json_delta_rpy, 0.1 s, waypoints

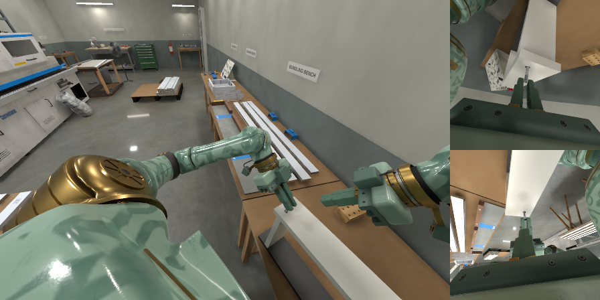R 400 50 378, -14 56 -82, -97 -25 0, 0. L 384 115 300, 0 -74 -68, 100 0 1, 9. Base. Head 48 39. Camera 88 64 692, 52 58 -63, 74 -67 0

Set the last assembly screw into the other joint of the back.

{"right": {"position": {"x": -0.4, "y": -0.1, "z": -0.9}, "rotation": {"roll": -0.3, "pitch": 0.3, "yaw": -0.1}}, "left": {"position": {"x": 0.3, "y": 0.0, "z": -3.2}, "rotation": {"roll": -0.5, "pitch": -0.5, "yaw": 0.3}, "grip": 0.00}, "base": {"forward": 0.1, "left": -0.4, "turn_left": 0.1}, "head": {"pan": -0.4, "tilt": -0.1}}
